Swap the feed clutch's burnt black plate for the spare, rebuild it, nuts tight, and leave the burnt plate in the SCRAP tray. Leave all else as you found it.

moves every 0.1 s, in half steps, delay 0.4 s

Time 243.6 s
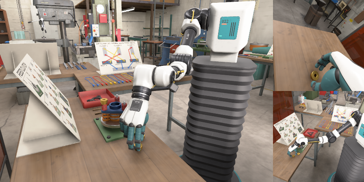C519 R501588372500600500465500406038t515521624i524573625m506573625r490541566l479539560e553539461

hold
Rt500505500i500495500m500495500
hold
Rt500505500i500495500
Rt500504500i500495500m500495500
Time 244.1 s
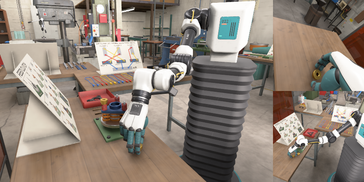C519 R501590372500600500465500406038t515521624i524573625m506573625r490541566l479539560e553539461

Rt500504500i500495500
Rt500504500i500495500m500495500
Rt500499500i500495500m500498500
Rt500504499i499498499
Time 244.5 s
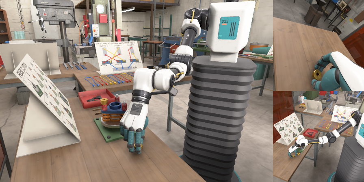C519 R501590372500600500465500406028t515526624i524568625m506568625r490541566l479539560e553539461

Rt501512497i499495498m500496498r500500498l500500498
Rt502519495i498494498m500493497r500500497
Rt502514496i499494498m500494497l501500497
Rt501514496i499493498r500500497
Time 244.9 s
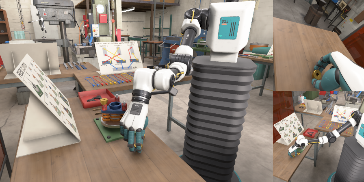C519 R501590372500600500465500406023t515526625i524564626m506565626r490541566l479539560e553539461

Rm500493497r500500497l501501497
hold
Rr500500497l500500498
R502494501l500500498
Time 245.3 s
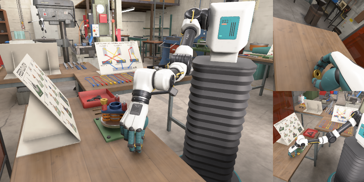C519 R501590372500600500465500406020t515529624i524564625m506565625r490540563l479539557e553539461

R502480501t501514496r500501497l500500498
R500462504t501515496i498492498l500501498
R495440518500492500500m499492498r500501498l500501498
R489426534500484500500r499501498
R481416549500478500500t501517495i499491497m499491497l500501499
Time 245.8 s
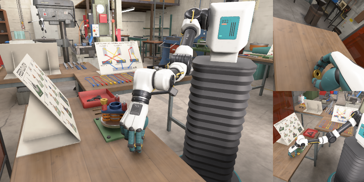C519 R501590372500600500465500406020t515529624i524564625m507565625r490540559l479540554e553539461

R480416559500476500500t502519494i499490497m500491496r499501499
R476416562500472500500r500501499
R476416563502472501500m500491496
R475422565503472499500
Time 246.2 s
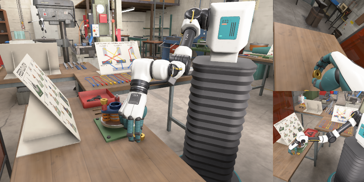C519 R500580375500600500470500405020t515529624i524564625m506564625r490541557l479541552e551541464

R476434568501470498500
R474468567501470498500
R476500563500472500500
R486510542500482500500
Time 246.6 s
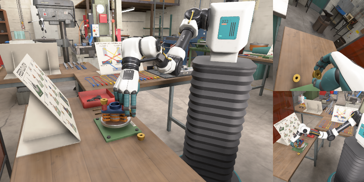C519 R495564387499600500488500401020t515529624i524563625m506564625r490542556l478542551e542542470

hold
R504496501501498498500
hold
hold
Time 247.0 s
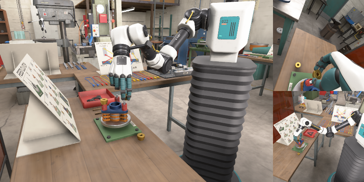C519 R489557400499600500508500400020t515529624i524563625m506564625r490543556l478542551e530541480

hold
hold
R501496503
R501496503
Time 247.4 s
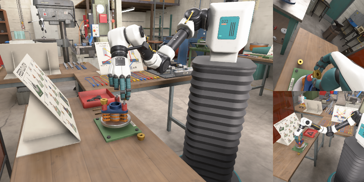C519 R489558402500600500512500401020t515529624i524563625m506564625r490543556l478542551e529541482

hold
hold
R502500501
R502506501
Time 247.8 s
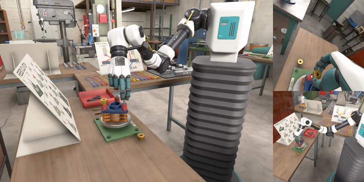C519 R488558402500600500512500401020t515529624i524563625m506564625r490543556l478542551e529541483

R504510501
R504510501
R504510501
R504508501500504500500
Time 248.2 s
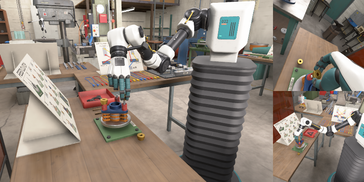C519 R488558402500600500511500401020t515529624i524563625m506564625r490543556l478542551e529541483

R504504501500530500500
R502498501499556502500
R504498501499570502500
R502498501500574500500
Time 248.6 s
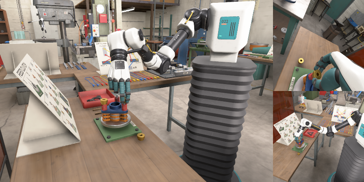C519 R488561402500600500511500401020t515529624i524563625m506564625r490543556l478542551e529542483

R502498501502574501500
R502498501502570501500
R504498501502544501500
R501498503500518500500
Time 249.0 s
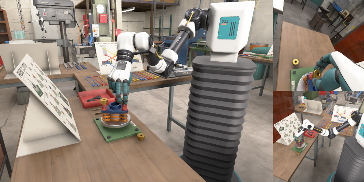C519 R488562402500600499473499404019t515529624i524563625m506564625r490543556l478542551e535547484

R501498503
hold
Rt501514496i498493498m500493498
Rt500505499i499498499m500498499
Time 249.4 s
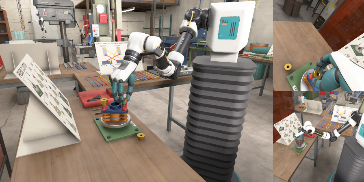C519 R488562402500600500438500421019t515529624i524563625m506564625r490543556l478542551e544550479

Rt500499500i500501500m500501500
Rt500497500i500503500m500503500
Rt500495500i500505500m500505500
Rt500493500i500508500m500507500r500500503l500499501
Rt500495500m500505500r500499503l501498505
Ri500503500r500498507l500499504
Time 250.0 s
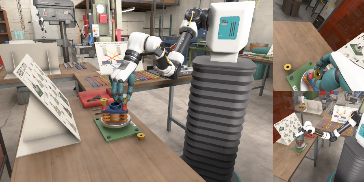C519 R488562402500600500438500422022t515528624i524565625m506566625r490543556l478542551e544550479

Rr500499505l500499503
Rl500500502
Rr500500502
R502496501r500500502l500500502
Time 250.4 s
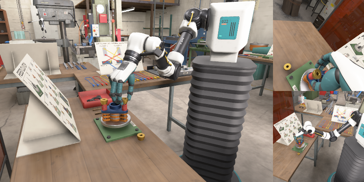C519 R488562403501600500438500422036t515522624i524573625m506572625r490542559l479540554e544550479

Rr500500502
Rr500500502l500500502
R502494501
Rr500499501l501500501
Rl501500501
hold
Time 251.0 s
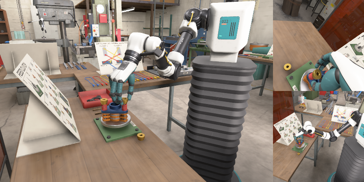C519 R488562402501600500438500422036t515521624i524572625m506572625r490541565l478540558e544550479

Rl500499501
hold
hold
R504496500
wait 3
R471496504
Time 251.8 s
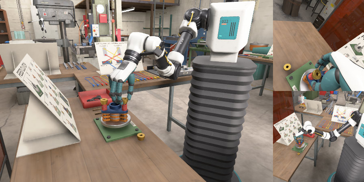C519 R488562402500600500438500422036t515521624i524572625m506572625r490540566l478539560e544550479

R448496501
R473494487
R523496473
R554496461
R564496462499500502500
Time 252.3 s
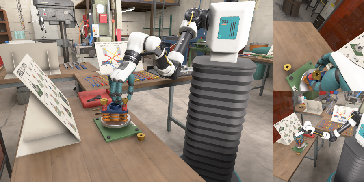C519 R486562402500600500438500422036t515521624i524572625m506572625r490540566l478539560e543549479

R572496491t513507501
R566496530t511511500
R519500557t502503500
R466498560t499500500
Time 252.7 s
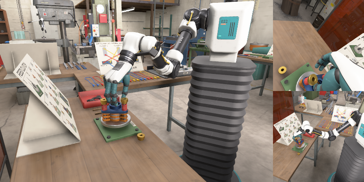C519 R485562399500600501438501422042t504515624i524572625m506572625r490540566l478539560e543547475

R437496557
R430498554
R441500509i497495499m499489498
R460498459i497491499m500497500
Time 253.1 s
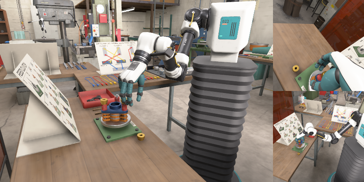C519 R496562401499600500438500422035t518523624i524572625m506572625r490540566l478539560e550552478

R499494435t499500500i499498500m500500501
R535496443m500502500
R553496456i501501500m500501500
R559496465t506502500
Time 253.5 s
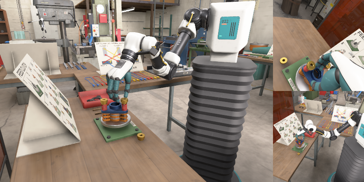C519 R483562409500600500438500422036t516522624i524574625m506572625r490540566l478539560e539551486

R569496494t513508500
R563496531t510510499
R520498555t502502500
R468496556t499500500
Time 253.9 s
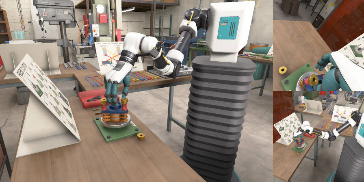C519 R485562399500600501438501422042t504515624i523572625m506572625r490540566l478539560e544547475

R438496555
R430498554
R439500513m498489498
R459498461i497491499m500497499
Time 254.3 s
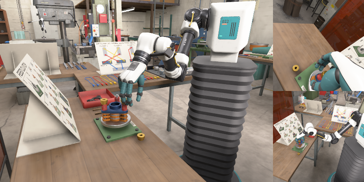C519 R496562401499600500438500422035t518523624i524572625m506572625r490540566l478539560e550552478

R499494435i499498500m500499500
R535494443m500501500
R552496454
R557496462m500501500
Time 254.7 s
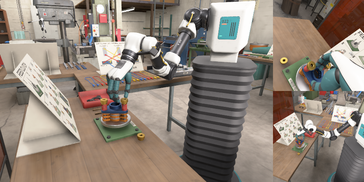C519 R483562409500600500438500422036t515522624i524574625m506572625r490540566l478539560e539551486

R567496494t512508501
R563496531t508509500
R520498555t501502500
R467496558t499500500
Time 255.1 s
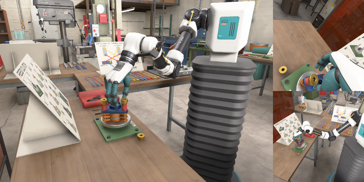C519 R486562399500600501438501422043t505514624i523572625m506572625r490540566l478539560e544547475

R437496557t498499500
R428498554m498493499
R440500511m498489498
R459498461i498491499m500497499
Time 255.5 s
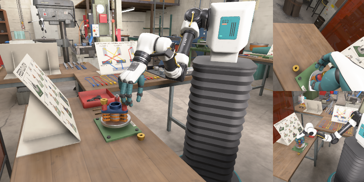C519 R496562401500600500438500422035t517522624i523572625m506572625r490540566l478539560e550553478

R499494435i500498500m499500500
R535494443i501500500m500501500
R552496454i500501500
R557494464i500501500
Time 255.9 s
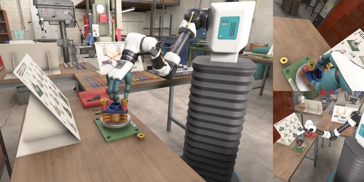C519 R483562409500600500438500422036t515522624i524573625m506572625r490540566l478539560e539551486

R567494494t512509500
R562496533t507509499
R520500555t501502500
R471496553
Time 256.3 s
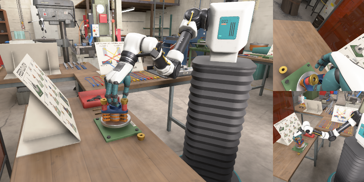C519 R486562399500600501438501422043t505514624i524572625m506572625r490540566l478539560e544547475

R451496522
R456500498m498494499
R479498488m498491498
R497494492m500497500
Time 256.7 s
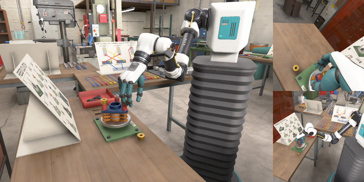C519 R496562401500600500438500422034t517523624i524572625m506572625r490540566l478539560e550553478

Rm500500501
Rm500501500
Rm500501500
hold
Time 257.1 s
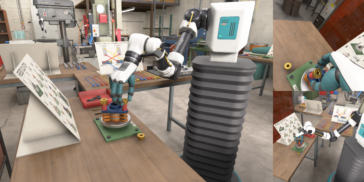C519 R488563403500600500438500422036t516522624i524572625m506572625r490540566l478539560e544550480

R500498500
hold
R502496501
hold
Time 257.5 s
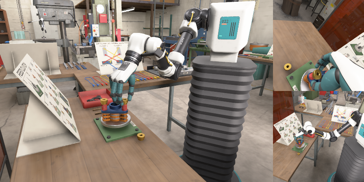C519 R488562402500600500438500422036t516522624i524572625m506572625r490540566l478539560e544550479

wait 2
R471496502
R448496501
R472494489
R522496472
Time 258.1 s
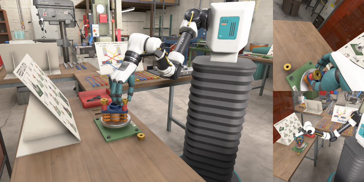C519 R488562402500600500438500422036t516522624i524572625m506572625r490540566l478539560e544550479

R554496461
R564496462
R575496490t513506501
R569496527t513511500
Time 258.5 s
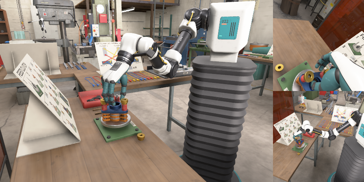C519 R481562402500600500438500422036t515521624i524572625m506572625r490540566l478539560e540547479

R520500555t503503500
R466496560t499500500
R437496559
R428498554
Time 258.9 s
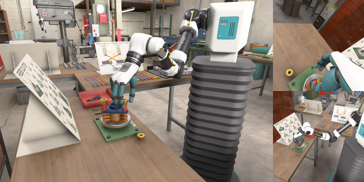C519 R492562397500600500438500421038t514519625i524572625m506572625r490540566l478539560e549549474

R441500509m498490498
R460498459i498492500m500498500
R501494436i500498500
R535496443
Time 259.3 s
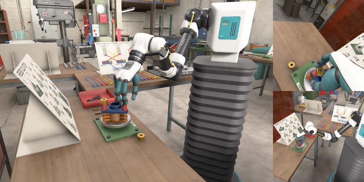C519 R490562405500600499439499421042t516522625i525578626m507580627r490540566l478539560e544553483

R554496454i500501500m500501500
R559496465i500501500
R569496494t514508501
R566496530t511512500
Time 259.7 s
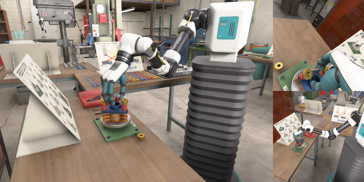C519 R481563403500600500438500422035t515521625i523571626m506571625r490540566l478539560e540547479

R520498553t502503500
R467496558t499500500
R437496557
R428498554t498499500
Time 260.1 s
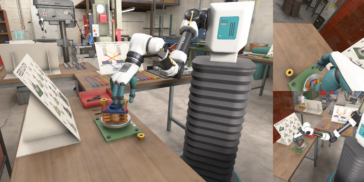C519 R492562397500600500438500422038t514519625i524572625m506572625r490540566l478539560e548549474

R438500511m498490498
R457498460i498492499m500497499
R499494435i500498500m500499500
R537494443m500501500
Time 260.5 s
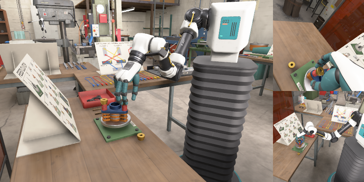C519 R491562405500600499439499421042t516522625i526577626m508581627r490540566l478539560e544553483

R553496456i500501500
R559496465t507501500
R571494493t516505501
R569494527t517511500
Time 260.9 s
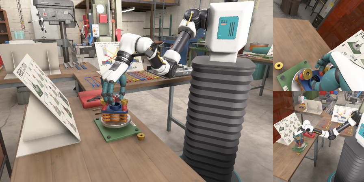C519 R481563402500600500438500422035t515522625i524572625m506571625r490540566l478539560e540547479

R520498553t504504499
R465498557t499500500
R435496557t496499500
R430498554m498496499
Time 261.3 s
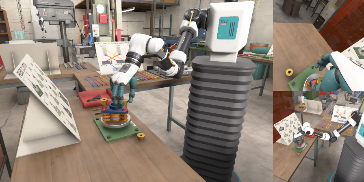C519 R492562397500600500438500421039t513518625i524572625m506572625r490540566l478539560e549549474

R465500512m498489498
R507500464i497491499m500496499
R528494451m500499500
R518494470i500499500
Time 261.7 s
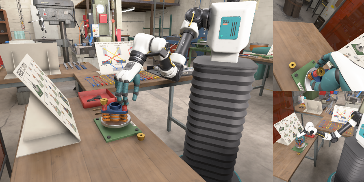C519 R491562405500600499439499421042t516522624i525575626m508581627r490540566l478539560e544553483

R504496495
Rm500501500
R493496506
R469496503
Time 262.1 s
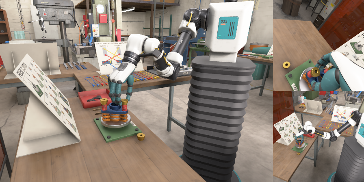C519 R488563403500600500438500422035t515522624i523572625m506571625r490540566l478539560e544550480

R451494500
R477494487
R523494473
R554496461
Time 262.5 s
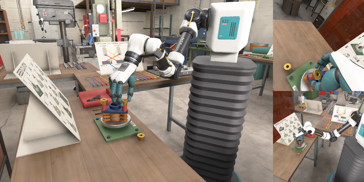C519 R488563402500600500438500422035t515522624i524572625m506572625r490540566l478539560e544550479

R564496462t506501500
R575494490t516502501
R576496525t521506502
R525498552
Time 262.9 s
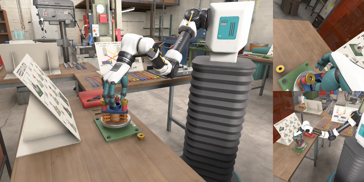C519 R483563400500600500438500422037t509520624i524572625m506572625r490540566l478539560e542547477

R469498559t500501500
R435496558t497500500
R423498556m498497500
R430500514m497489498
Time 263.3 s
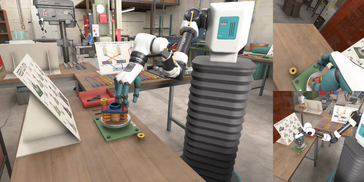C519 R496562399500600500438500421037t516520624i524572625m506572625r490540566l478539560e551551476

R453500465i497492499m499496499
R498494437i500498500m499499500
R539494442m499501500
R557496453
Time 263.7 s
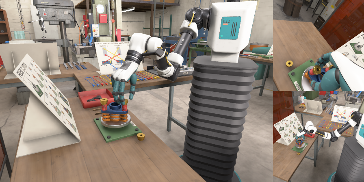C519 R487562407500600499439499421041t516522624i526580626m507575626r490540566l478539560e541552486

R554496465i500501500
R534496500t516502502
R510496534t520509502
R493498540t509507500
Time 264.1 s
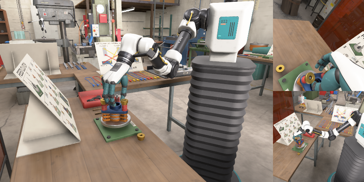C519 R483563400500600501438500422036t509520624i524572625m506572625r490540566l478539560e542547477

Rt501502500
Rt497500500
Rt496499500
hold
